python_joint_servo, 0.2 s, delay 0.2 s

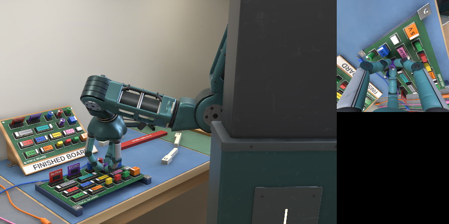R joints -85 9 96 -48 -104 -87, 209 343 40, 13 9 -99, -94 32 -10, 7, tips 0 -12 151, 10 6 151, -10 6 151. Torso joints 728. Base. Camera -741 242 469, 96 -6 -28, -6 -100 2
arm.servo_j([-1.478, 0.153, 1.671, -0.831, -1.816, -1.515])
arm.gripper.move(0.007)
arm.move_thumb(0.000, -0.012, 0.151)
arm.move_index(0.010, 0.006, 0.151)
arm.move_middle(-0.010, 0.006, 0.151)
torso.move(0.728)
base.move(0.000, 0.000, 0.000)

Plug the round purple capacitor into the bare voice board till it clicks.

arm.servo_j([-1.472, 0.160, 1.683, -0.828, -1.836, -1.546])
arm.gripper.move(0.022)
arm.move_thumb(0.000, 0.012, 0.136)
arm.move_index(-0.019, -0.012, 0.127)
arm.move_middle(0.020, -0.011, 0.126)
torso.move(0.727)
